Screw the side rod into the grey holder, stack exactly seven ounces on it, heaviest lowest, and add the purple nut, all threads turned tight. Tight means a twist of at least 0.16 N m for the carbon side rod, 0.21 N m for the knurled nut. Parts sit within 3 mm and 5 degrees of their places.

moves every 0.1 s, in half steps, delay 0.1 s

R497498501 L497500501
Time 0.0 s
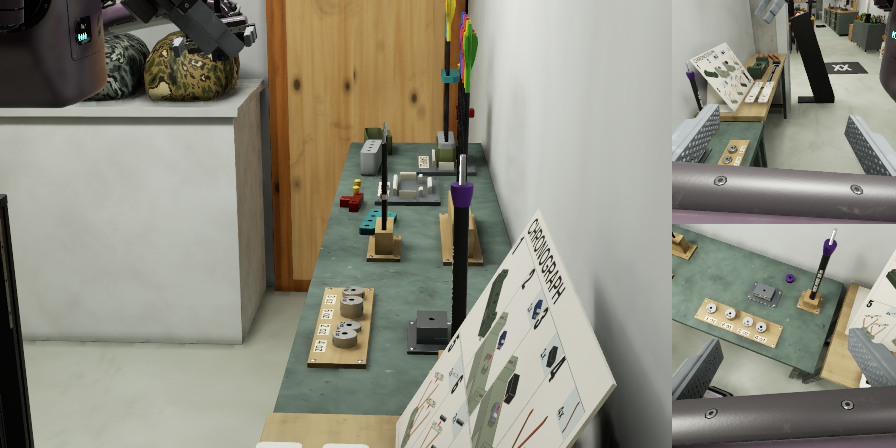C517 R467532549566573518535491407110e356511516 L447546673502507400401514499110e368546762

B504500506
B513500518
B522501529
B522501529
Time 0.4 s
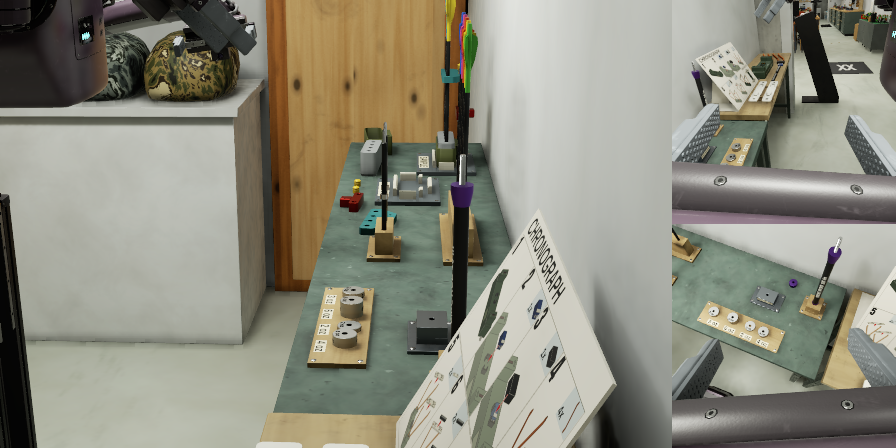C517 R472532552566573520538491408110e361511515 L448546676506507400401515495110e368546762

B512500516
hold
hold
hold
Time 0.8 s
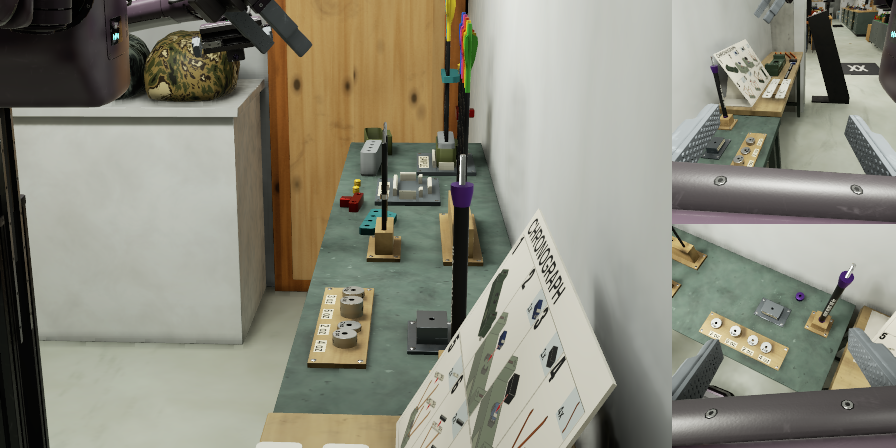C517 R483533557564573523542492410110e374511515 L454546679510507401401514491110e367546761

L497498501
hold
hold
hold
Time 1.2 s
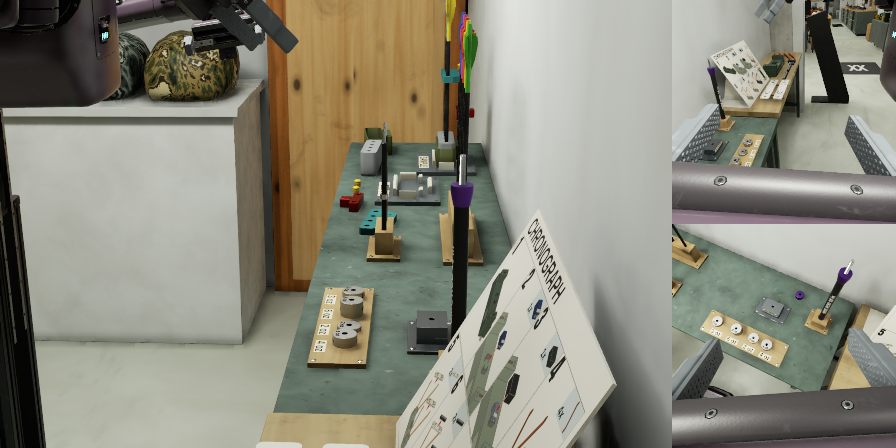C517 R481532556564573523542492410110e373511515 L452546679510507401401514491110e367546762

hold
hold
R504504500500504500500
R520516498502510501500
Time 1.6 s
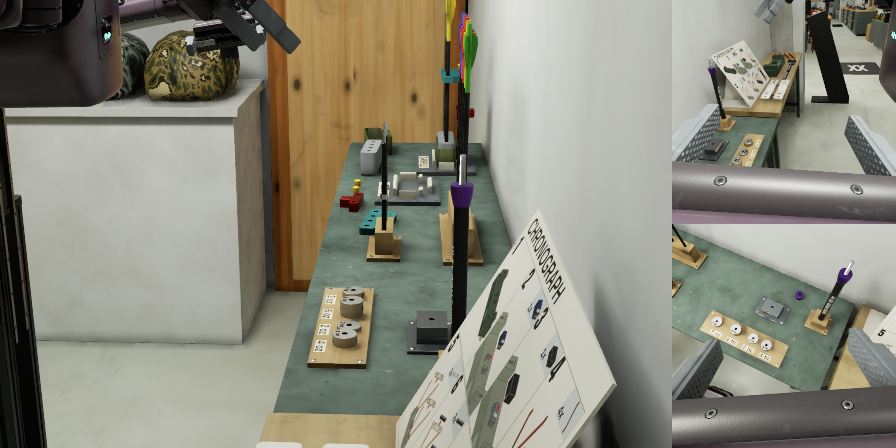C517 R481532556565573523541491409110e373511515 L452546679510507401401514491110e367546761

R540530497503520499500
R553538495503528499500 L502500501
R560542495504532498500
R561546493504536498500
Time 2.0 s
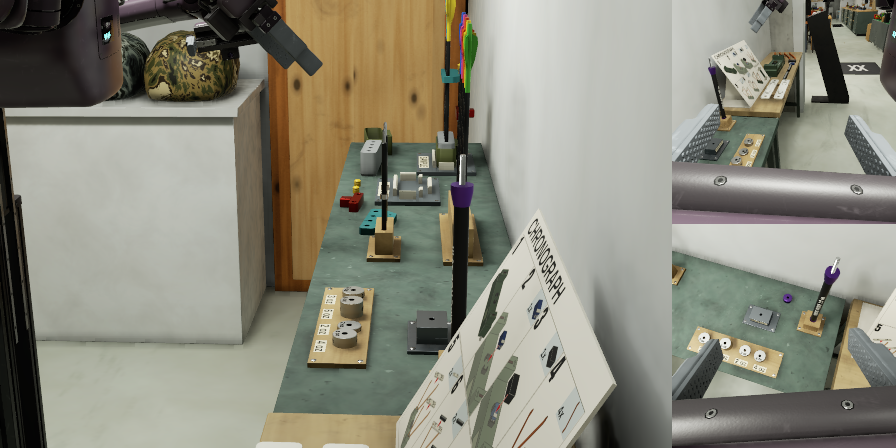C517 R491540556567573513526494404110e381510513 L453546679510507401401514491110e367546762

R561548493504536498500
R563548494504536498500
R561548493503536499500
R561546493503536499500
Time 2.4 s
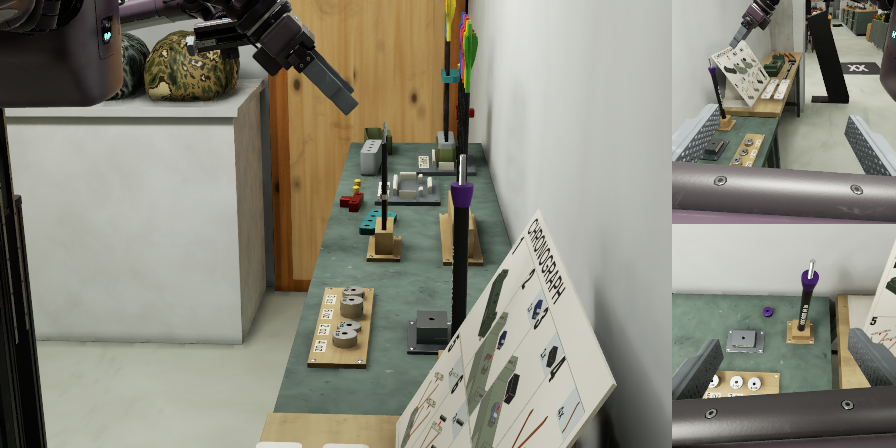C517 R505551554569572497499497400110e398514511 L453546679510507401401514491110e367546762

R558544494503534499500
R553540495502530497500
R537530497501522498500
R521518497501514498500
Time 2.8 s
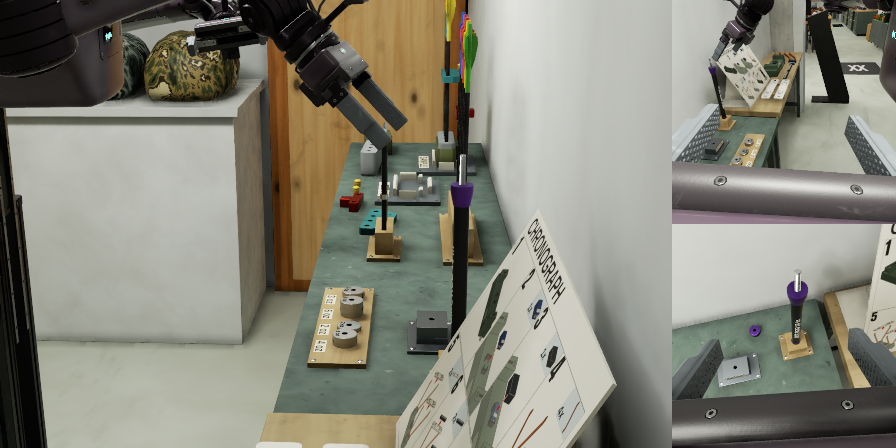C517 R518560553567572483475499403110e417521514 L453546679510507401401514491110e367546761

R508506498501508498500
hold
hold
hold
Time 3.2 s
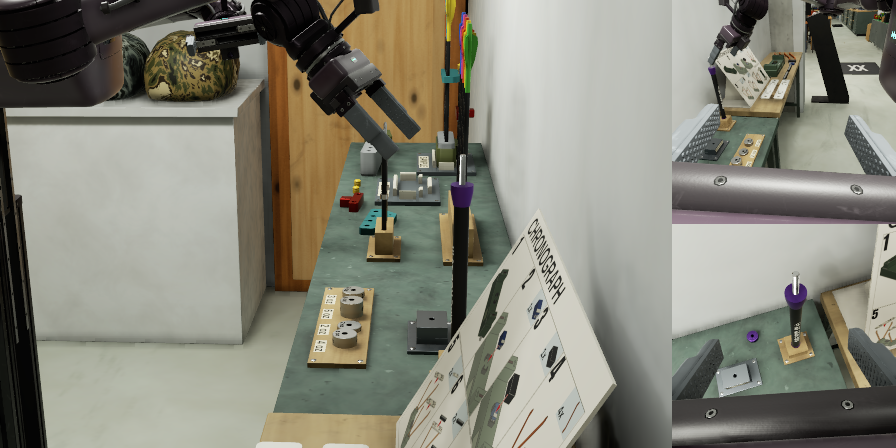C517 R520562553567572480471500404110e422523516 L453546679510507401401514491110e367546761

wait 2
R498496499
hold
R496496500
hold
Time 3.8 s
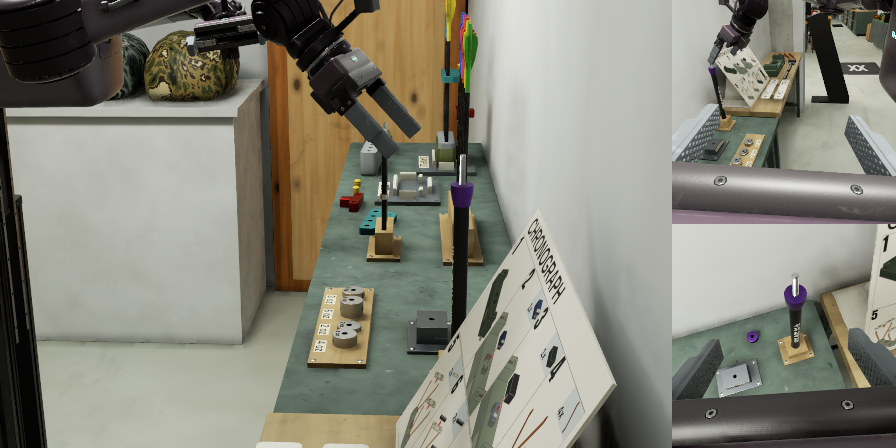C517 R520562553567572480471500404110e422523516 L453546679510507401401514491110e367546761

R497498501
hold
R501506498500500500492
R504518493
R513542487500500500470
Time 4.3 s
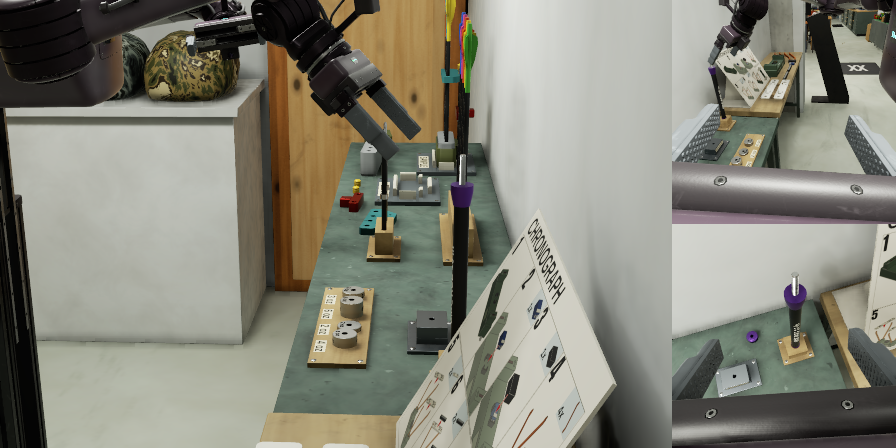C517 R521563553567572480471500404110e422523516 L453546679510507401401514491110e367546761

R520568479
R529576476500500500465
R538570474e507512504
R544556476501500498482
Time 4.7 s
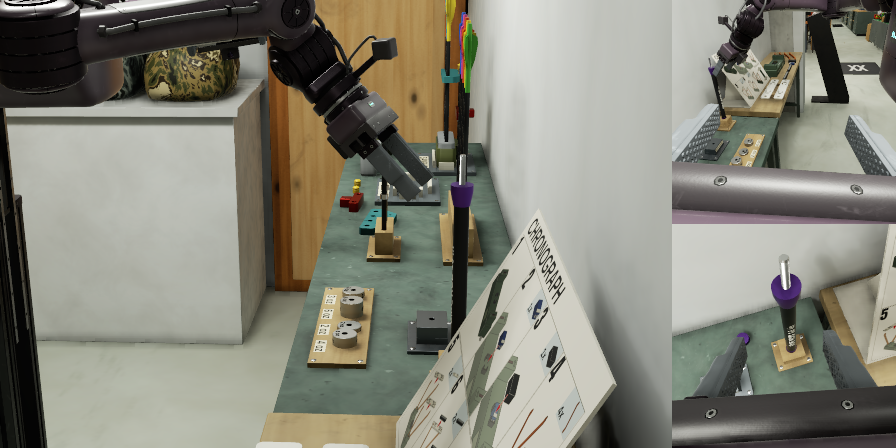C517 R526577548566572479470500404060e420526516 L453546679510507401401514491110e367546761

R546538479
R542526486500498500494
R535512489
R523506493
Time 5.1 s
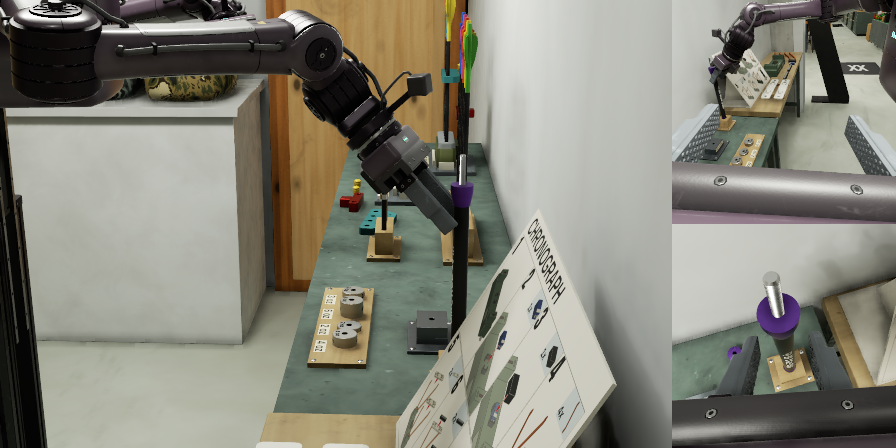C517 R536586544566572480471500404042e424529518 L453546679510507401401514491110e367546761

R509500496
R500498500
hold
R497498501498500499460
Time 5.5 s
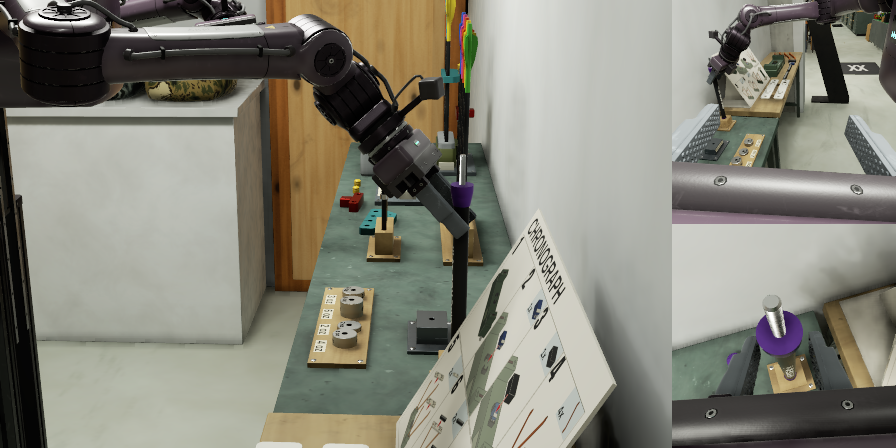C517 R539586543566572480471500404042e426530519 L453546679510507401401514491110e367546761

R497498501498500499460
R497498501500500500460
hold
R498498499500500500466
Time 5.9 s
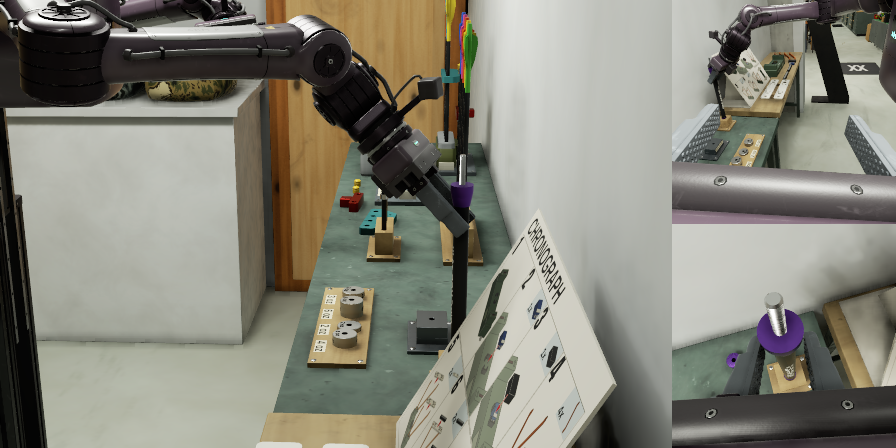C517 R539586543566572480471500404027e426530519 L453546679510507401401514491110e367546761

hold
hold
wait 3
R497484501
R497468501
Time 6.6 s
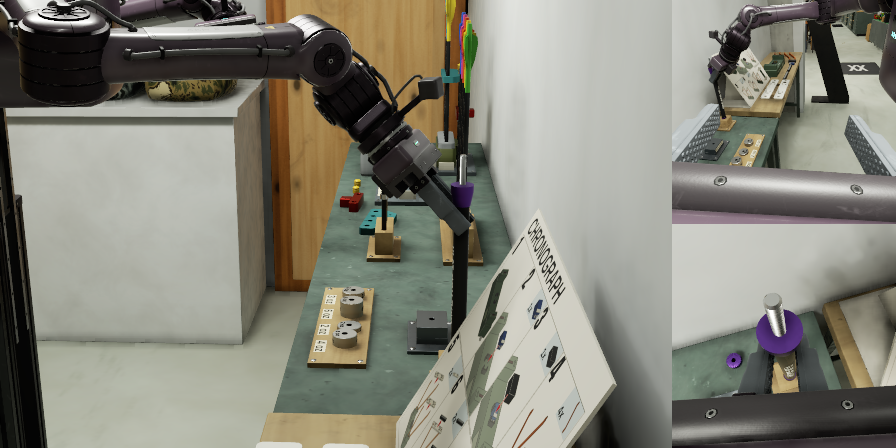C517 R539586543566572480471500404018e426530519 L453546679510507401401514491110e367546761

R499446502
R498434503
R498432515501490498500
R497444531500478500500
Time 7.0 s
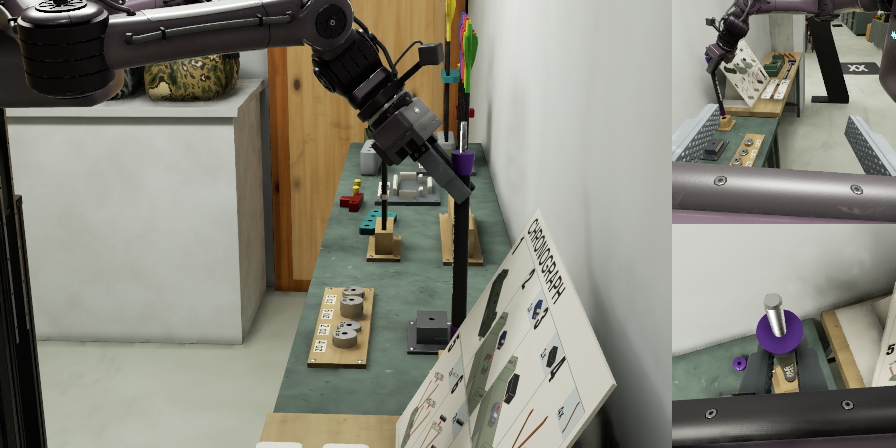C517 R539574544567572481472500404018e427527519 L453546679510507401401514491110e367546761

R497478557500470500500
R496508582500466500500
R494528596500464500500
R495528601501464498500
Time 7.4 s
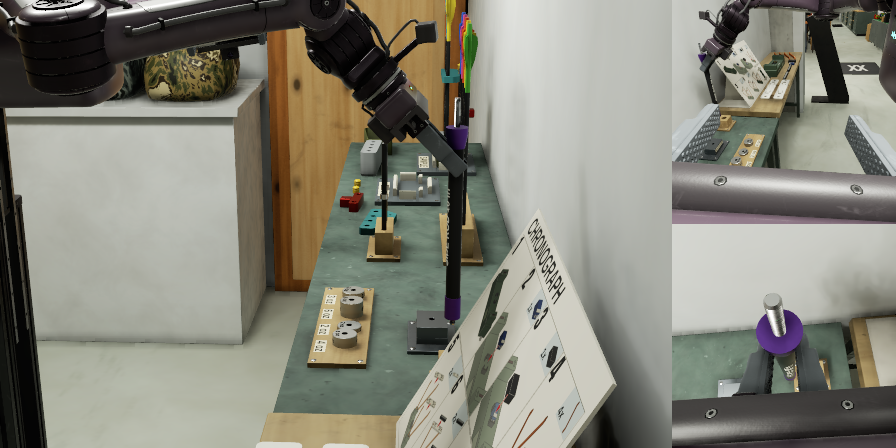C517 R538572558569572496495500400018e427527519 L453546679510507401401514491110e367546761

R493528597501466498500
R492524587500470500500
R493520564500478500500
R496512540500486500500e511502505
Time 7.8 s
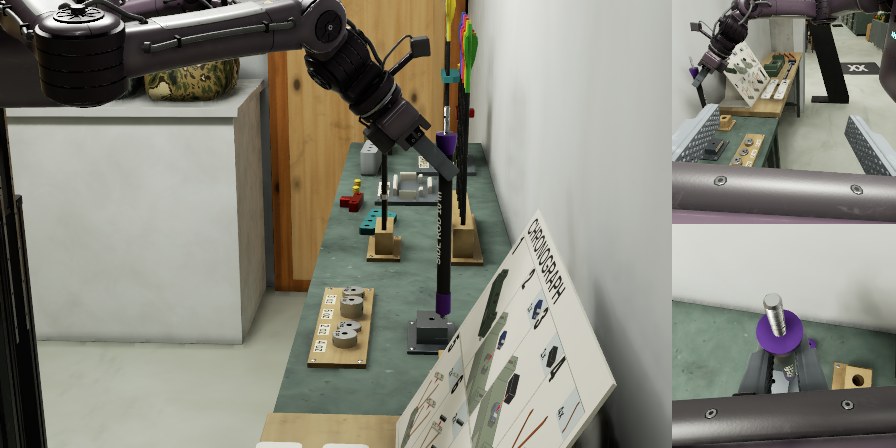C517 R537578578568572513519500402018e430530521 L453546679510507401401514491110e367546761

R497504519500492500500
hold
hold
hold
R496498500
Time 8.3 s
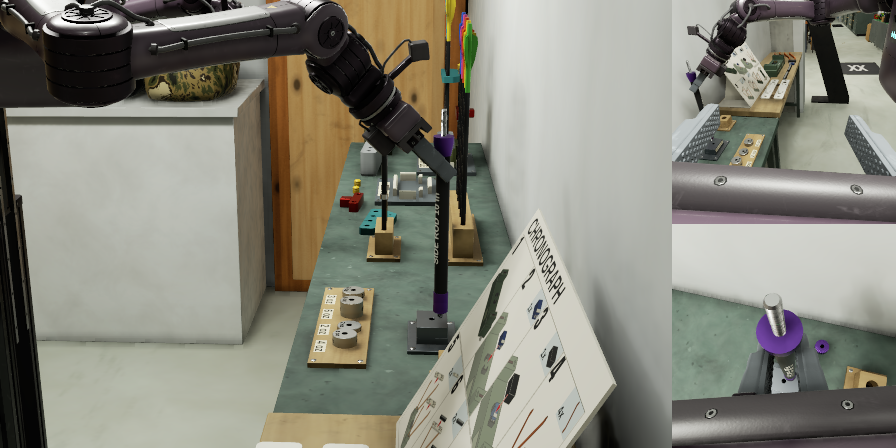C517 R537579581567572516524500403018e432530522 L453546679510507401401514491110e367546761

R493498503
R491500506
R490500508
R490500508
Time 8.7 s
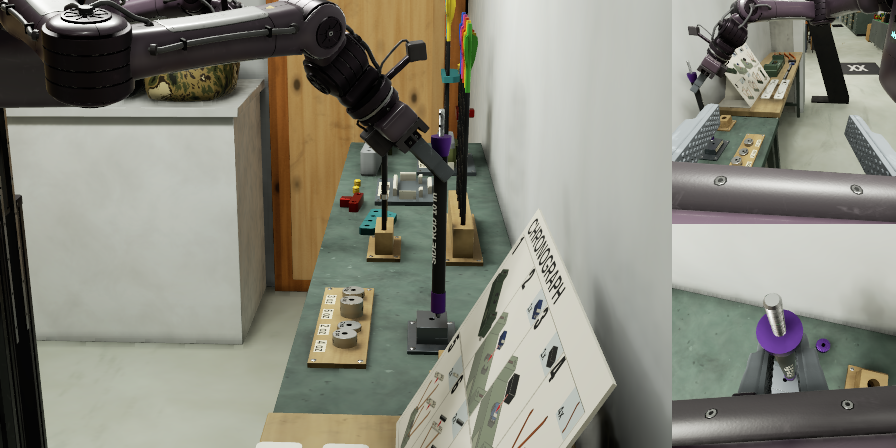C517 R536580582568572516524500403018e432530522 L453546679510507401401514491110e367546761

R491500506
R492500505
R492502505
R492504505
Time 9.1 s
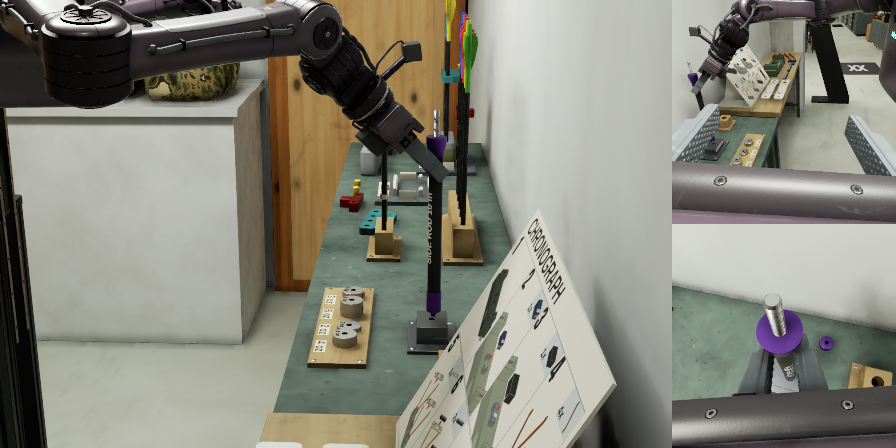C517 R535580584568572516524500403018e432531522 L453546679510507401401514491110e367546761

R495506504
R497508501
R497508501
R497506501
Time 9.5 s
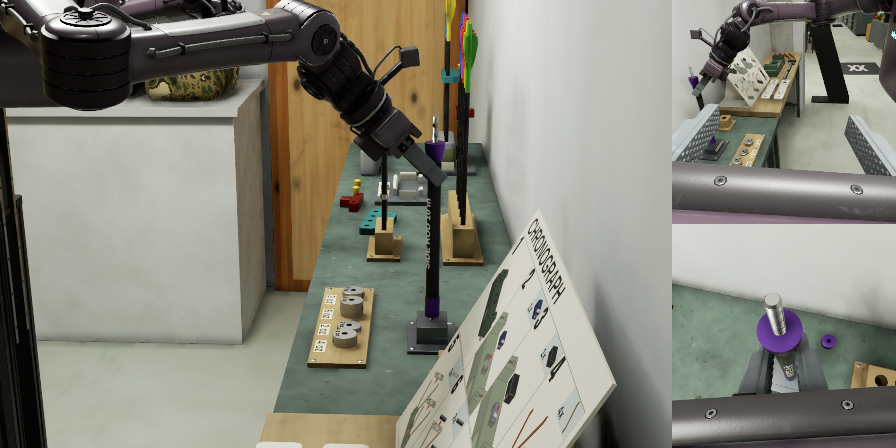C517 R534582584568572516524500403018e431531522 L453546679510507401401514491110e367546761

hold
hold
hold
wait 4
R497498501500514500500
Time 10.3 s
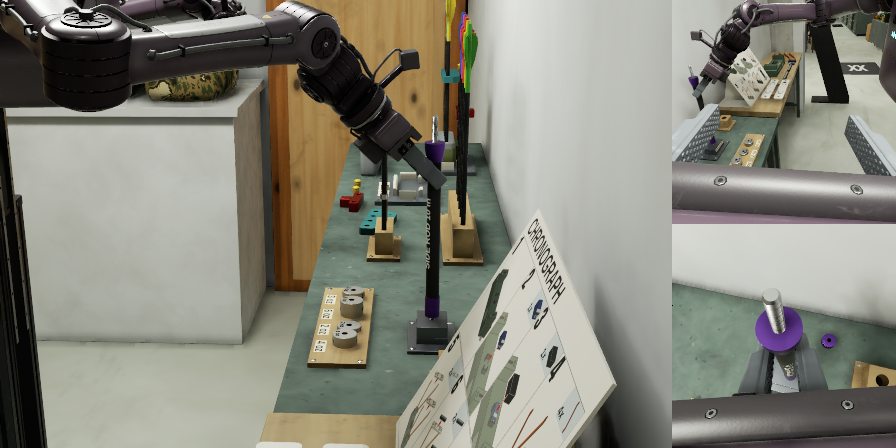C517 R534583584568572516524500403018e431531522 L453546679510507401401514491110e367546761

R498500499500530500500
R498500499500534500500
R498498499500534500500
R498500499500534500500
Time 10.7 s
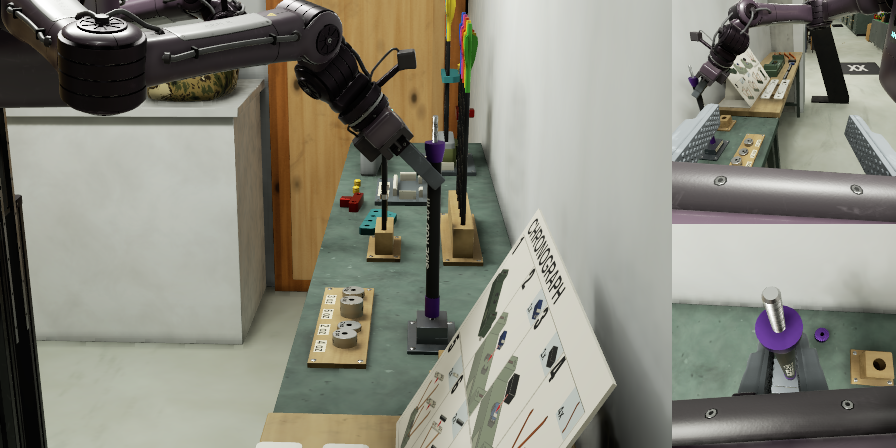C517 R534583584569572502503500400018e435533524 L453546679510507401401514491110e367546761

R497500498500534500500
R497500498500534500500
R497500498500532500538
R498498499500520500500
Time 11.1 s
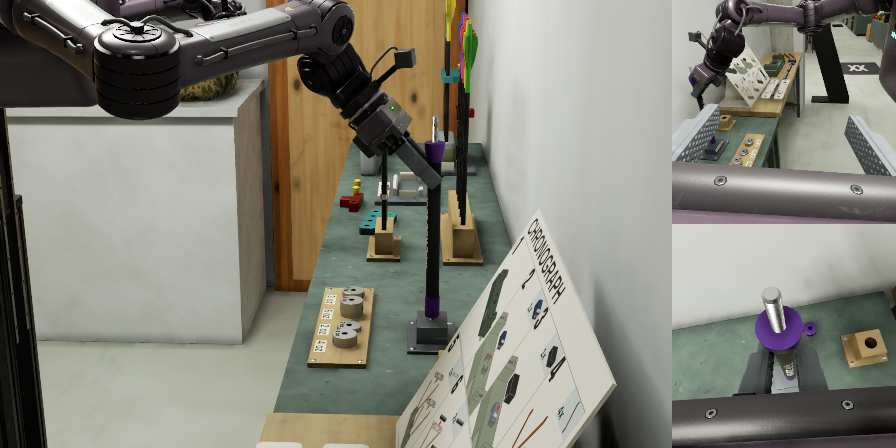C517 R534583584568572485478500402018e443536531 L453546679510507401401514491110e367546761

R498498499500508500500
hold
hold
hold
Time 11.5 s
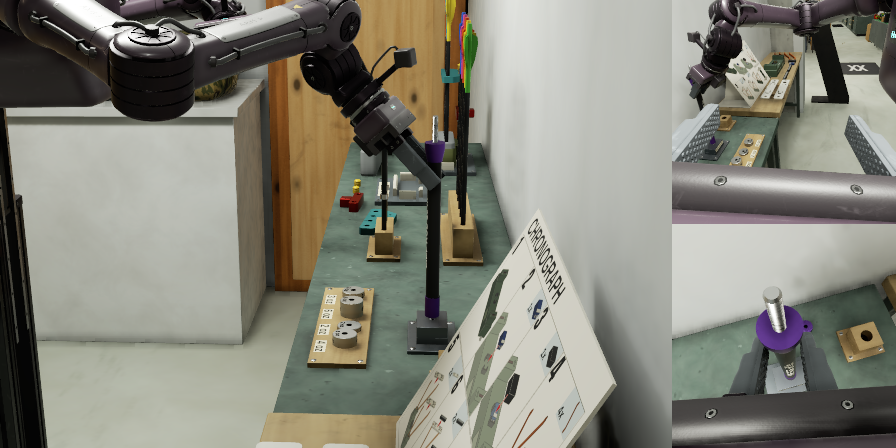C517 R534583584567572480472500404034e446537534 L453546679510507401401514491110e367546761

hold
hold
hold
R494496498503500507500
R492492502505500515500e519480512
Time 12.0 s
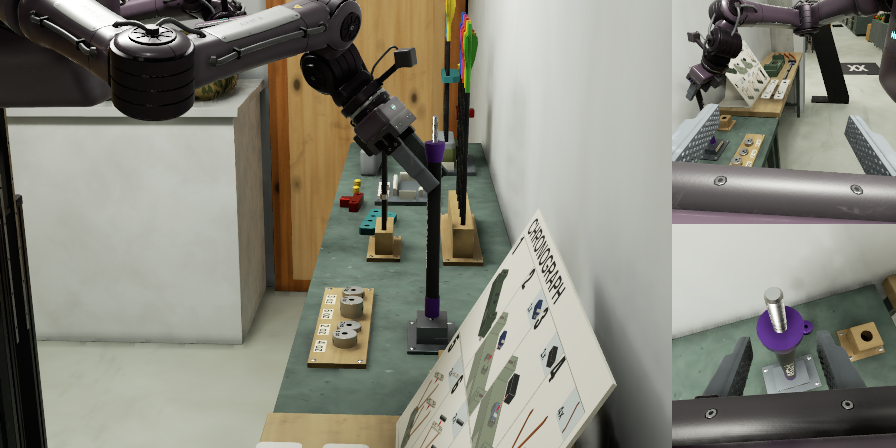C517 R534583584567572480472500404056e446537534 L453546679510507401401514491110e367546761

R493486503507500523500e530462516
R491486504508500529500e533436516
R490486501509500531500e530422516
R493484500510500532500e526422519
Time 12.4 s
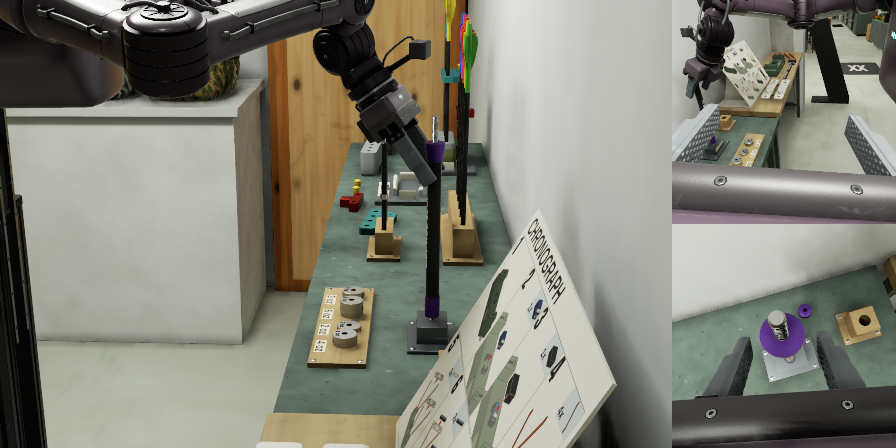C517 R533581584554583484472500404056e451528537 L453546679510507401401514491110e367546761

R493486500510500532500e525426525 Le502494504
R494486498509500531500e525434532
R496488500509500531500e525440539
R497490501510500532500e523448543
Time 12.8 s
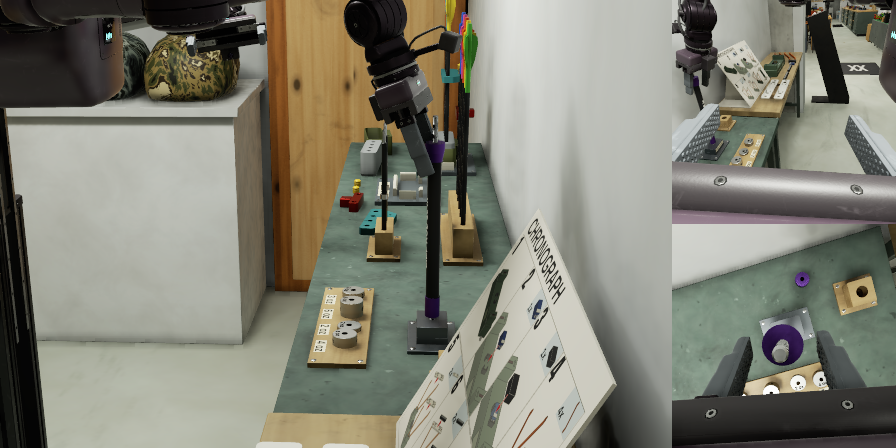C517 R532578584533594490472500404056e456512541 L453546679510507401401514491110e366546762

R498492499511500531500e526452552
R498492499510500530500e527456562
R500492500507500526500e523466562
R500494500504494519500e520474558
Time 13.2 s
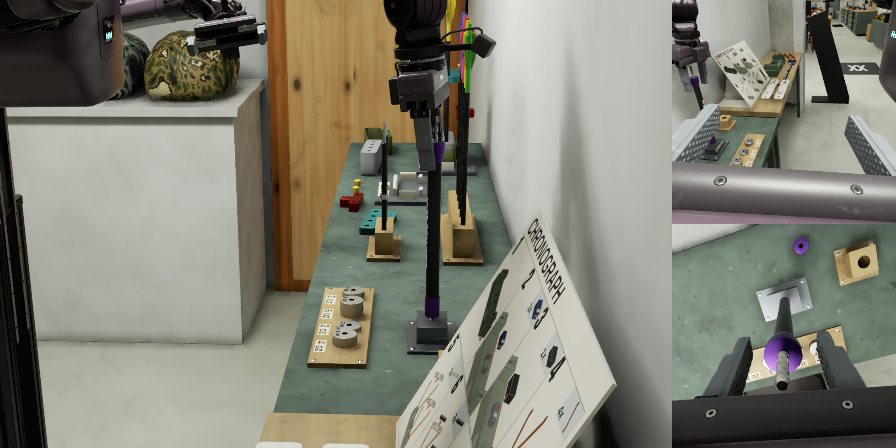C517 R532576584509600497472500404056e461501552 L453546679510507401401514491110e366546762

R498496499503458511500e507460545
R497498498501420503500
R495498497500402500500e495470516
R497500498502400501494
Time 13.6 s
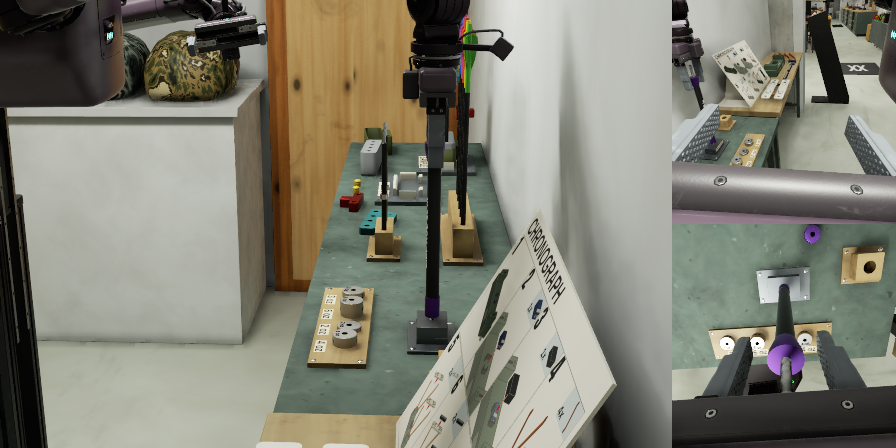C517 R533575584500600500503500400056e463493560 L453546679510507401401514491110e366546761

R497500498502398501500
R498502499501398498488
R497500501501400498500
R496498500500400500490e502496508
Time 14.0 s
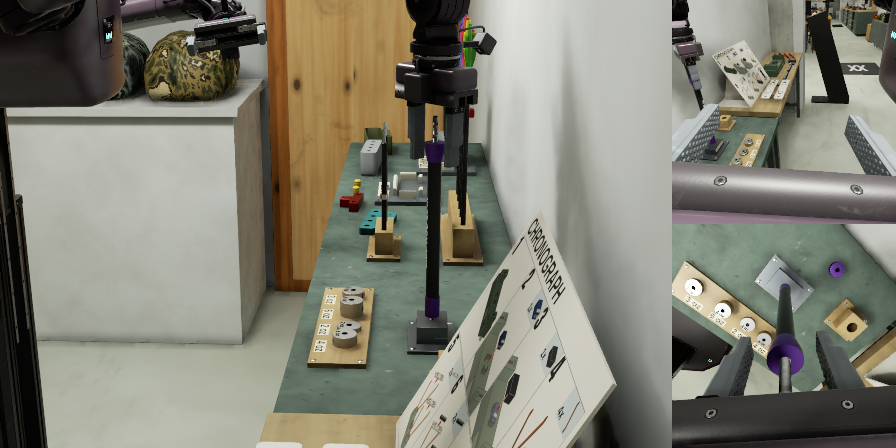C517 R533576584500600500572500431048e462488562 L453546679510507401401514491110e366546762

R497498498500398500500e504504505
R498500496500406500500
R497500498500442500500
hold
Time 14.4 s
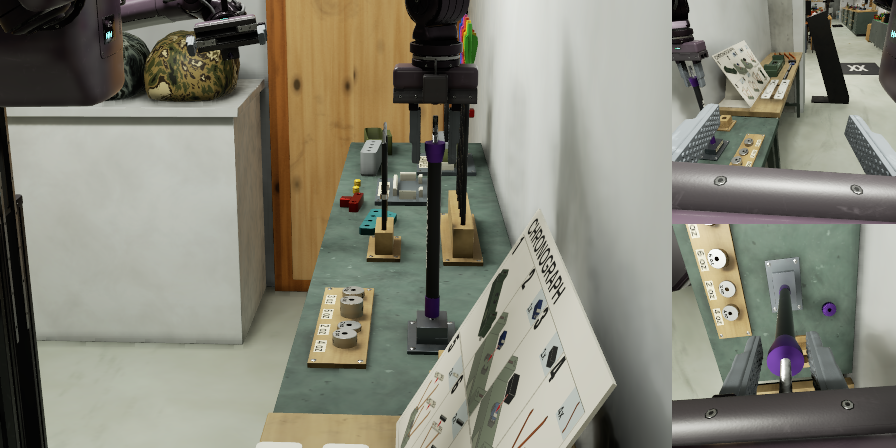C517 R533576584500600500600500498038e461487563 L453546679510507401401514491110e366545762

hold
hold
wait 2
R498500496
hold
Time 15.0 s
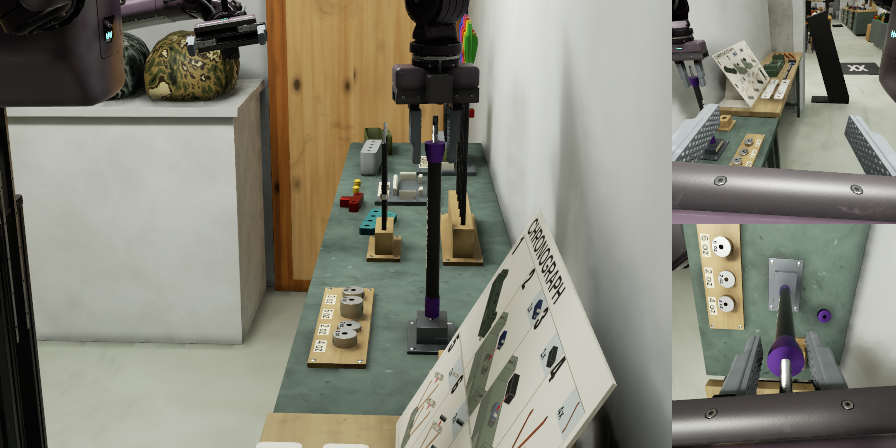C517 R532576584500600500600500506038e461486563 L453546679510507401401514491110e366545762

hold
R497498498
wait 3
R499498497500500500462
hold
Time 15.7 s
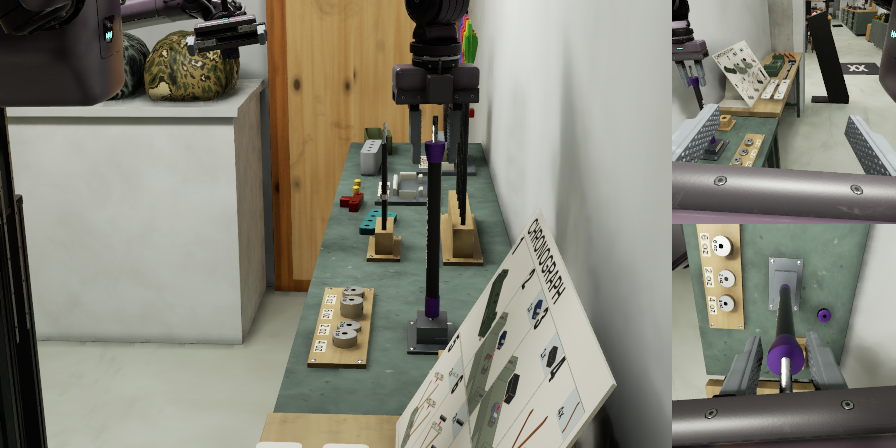C517 R532576584500600500600500506038e461486563 L453546679510507401401514491110e366545762

hold
R497500498
hold
hold
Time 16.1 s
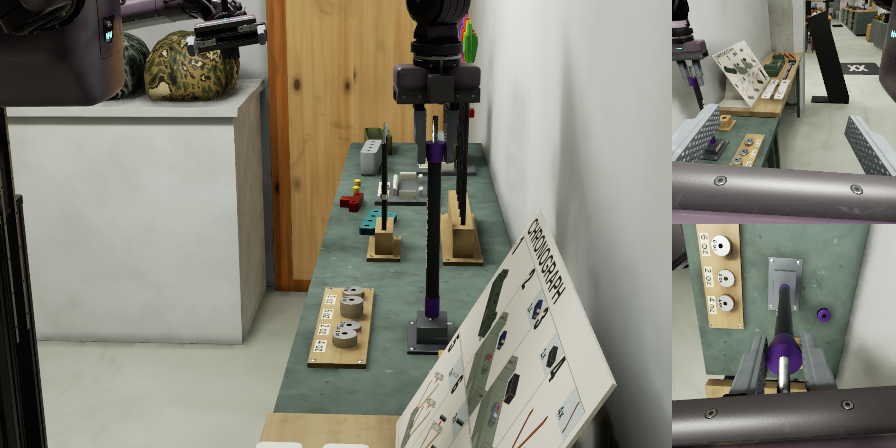C517 R533576584500600500600500506027e461486564 L453546679510507401401514491110e366545762

R497500498500506500500
R497500498500546500500
R497500498500588500500
R497500498501606498500
R497500498501608498500
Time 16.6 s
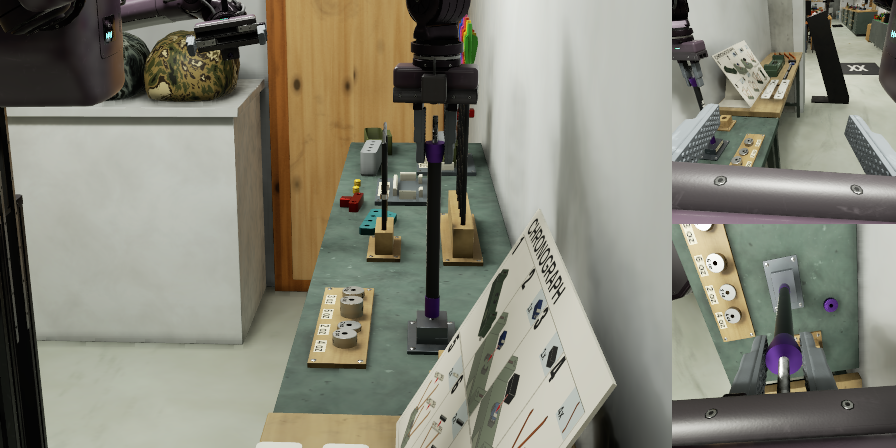C517 R533576584500600500596500473027e462488563 L453546679510507401401514491110e366545762

R497500498500608500500
R497500498500610500500e506516502
R498500496500610500500e503504507
R498500496498610499500
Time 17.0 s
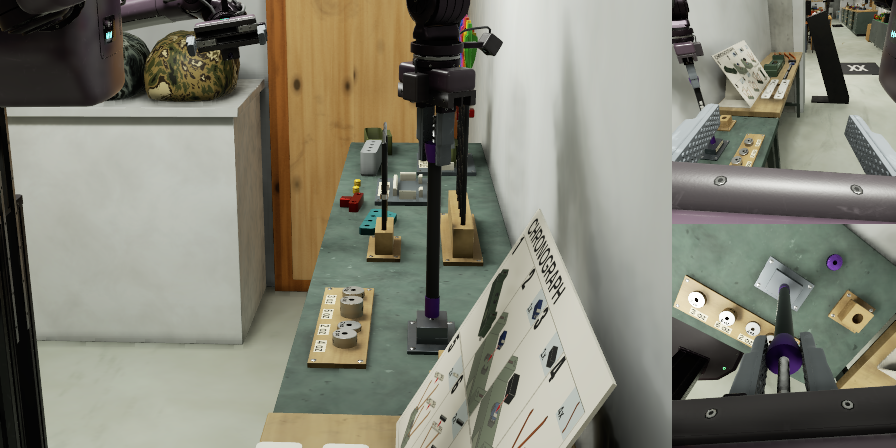C517 R533576584500600500545500411027e463492560 L453546679510507401401514491110e366545762

R498500496498610499500e503500507
R498500496498610499500e504496509
R498500496498610499500e503500507
R498500496500610500500e505502508
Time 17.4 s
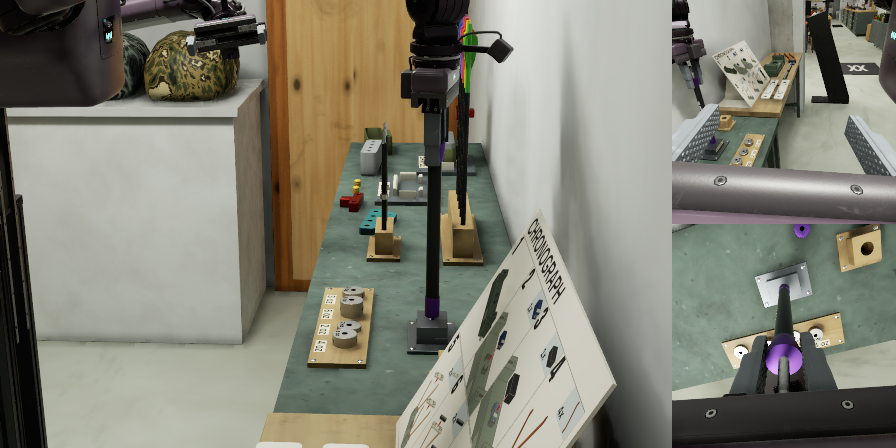C517 R533576584500600500464500407027e462492560 L453546679510507401401514491110e366546762

R498500496499610502500e505504510
R498500496499610502500e505504510
R496500495499610502500e504502509
R496500495499610502500e504502509
